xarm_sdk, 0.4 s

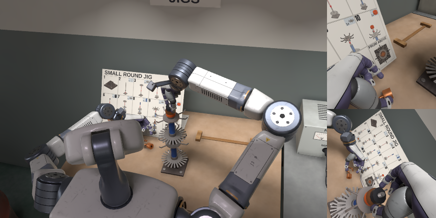R 517 3 339, 0 -1 -100, 77 63 -1, 23, tips 15 21 124, 15 74 125, 6 44 73, -10 41 64, -22 40 58. L 603 158 73, -24 -51 -82, -90 44 -1, 25, tips 15 -19 124, 15 -75 125, 6 -44 74, -10 -41 66, -21 -39 60. Base. Camera -361 -301 1075, 73 27 -63, 29 -95 -8
right.set_servo_cartesian([517.3, 3.0, 339.2, -179.5, 0.5, 129.4])
right.set_gripper_position(205)
right.move_thumb(14.6, 20.5, 124.3)
right.move_index(15.3, 73.5, 125.5)
right.move_middle(6.4, 43.7, 73.2)
right.move_ring(-9.7, 41.0, 63.9)
right.move_little(-22.0, 39.8, 57.8)
left.set_servo_cartesian([602.6, 157.7, 73.4, -179.6, -34.7, -116.1])
left.set_gripper_position(224)
left.move_thumb(15.1, -18.9, 124.2)
left.move_index(15.3, -74.7, 125.4)
left.move_middle(6.3, -43.6, 73.8)
left.move_ring(-9.7, -40.6, 66.1)
left.move_little(-21.0, -39.0, 59.6)
base.move(0.0, 0.0, 0.0)

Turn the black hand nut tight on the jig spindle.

right.set_servo_cartesian([518.7, 4.2, 338.2, -179.4, 0.1, 177.0])
right.set_gripper_position(203)
right.move_thumb(14.6, 20.4, 124.4)
right.move_index(15.4, 72.6, 125.5)
right.move_middle(6.4, 43.7, 74.2)
right.move_ring(-9.7, 40.1, 65.6)
right.move_little(-21.0, 39.7, 59.0)
left.set_servo_cartesian([602.5, 158.0, 72.8, -179.6, -34.7, -116.1])
left.set_gripper_position(227)
left.move_thumb(15.2, -18.7, 124.2)
left.move_index(15.4, -73.8, 125.4)
left.move_middle(6.3, -44.3, 73.3)
left.move_ring(-9.7, -40.7, 66.1)
left.move_little(-20.8, -38.9, 59.6)
base.move(0.0, -0.2, 0.0)
